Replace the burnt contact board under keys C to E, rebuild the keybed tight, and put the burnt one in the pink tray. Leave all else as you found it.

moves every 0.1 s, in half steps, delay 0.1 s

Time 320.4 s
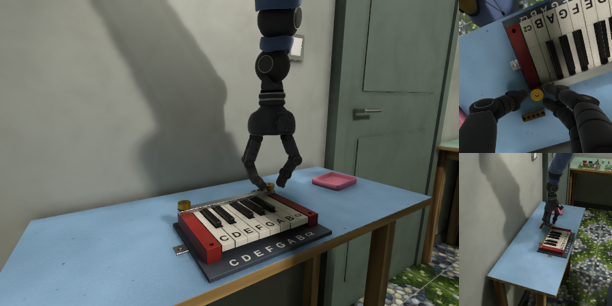C511 R522542387500600500404500472027t500474677i515524678m485524678e511367323

R503496500499406502500
R502494501500406500500e480528484
R502494501500406500500
R501496498500406500500
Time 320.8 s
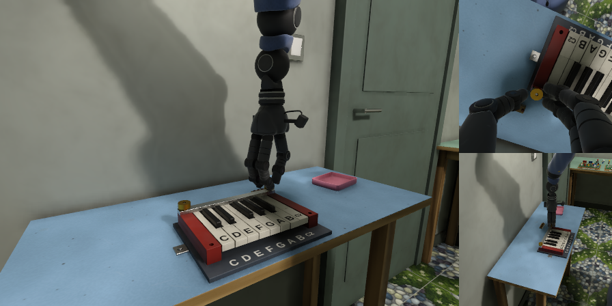C511 R522542387500600499454499411027t500475677i515524678m485524678e507371318

R501496498502406501500e478532482
R500496500500406500500
R501498498500406500500
R501498498499406502500e480532486
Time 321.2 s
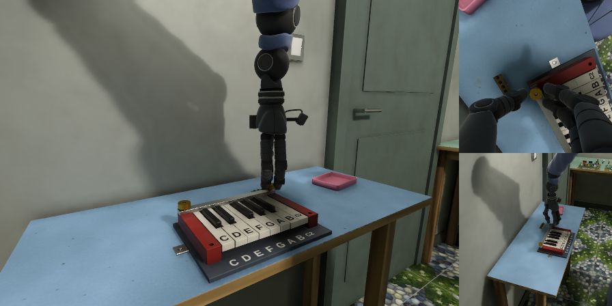C511 R521542387500600500516500401027t500475677i515524678m485524678e503378312

R501496498500406500500
R501496498500406500500e483530489
R501498498500406500500
R501498498499406502500
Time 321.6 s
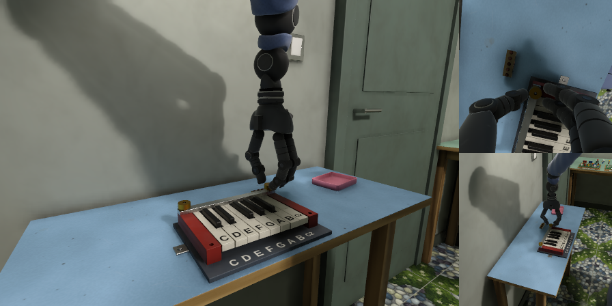C511 R521542387500600500578500437027t500475677i515524678m485524678e499383307

R503498497499406502500e485532490
R501496498500406500500
R504496498500406500500e486532489
R503498497500406500500
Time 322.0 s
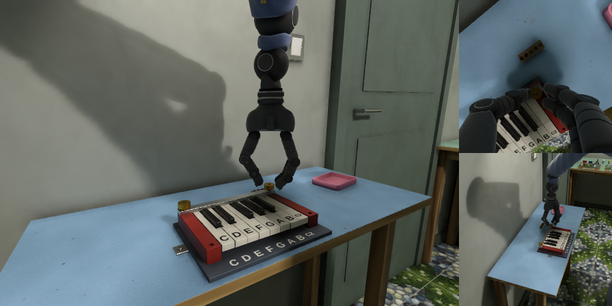C511 R521542387499600500600501504027t500475677i515524678m485524678e496390303

R504498498500406500500
R503496497500404500500e489530494
R503498497499406502500
R504498498500406500500
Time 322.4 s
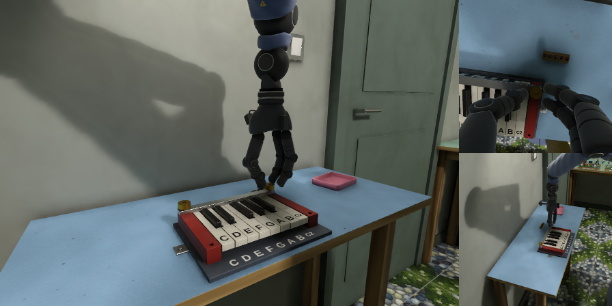C511 R521542387499600500572501569027t500475677i515524678m485524678e494396300

R503498500500406500500
R503498500500406500500e490530497
R504500498500404500500
R504500498500406500500
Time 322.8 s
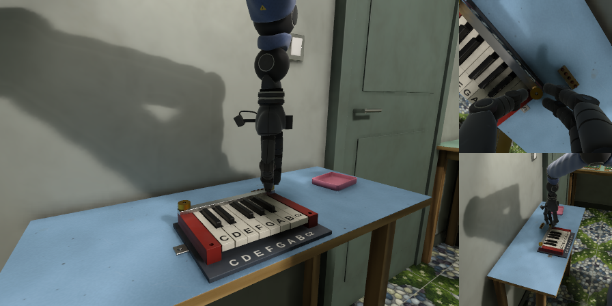C511 R522543387499600500507500600027t500475677i515524678m485524678e491402297

R504500498500408500500t500502500i500498500m500498500e493532499
R503498500500406500500t500505500i500495500m500494500
R503498500500406500500t500505500i500495500
R503500500498424499500t500505500i500495500m500494500
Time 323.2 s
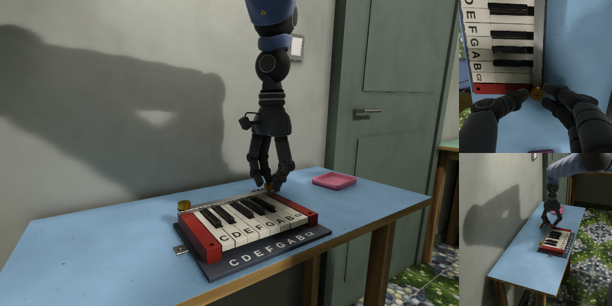C511 R522543387499600500434499575018t500479677i515520678m485520678e490409294

R504500498498462499500t500505500i500495500m500494500
Rt500501500i500495500m500499500
Rt500503499i500498499m500497499
Rt500509496i500493497m500492496
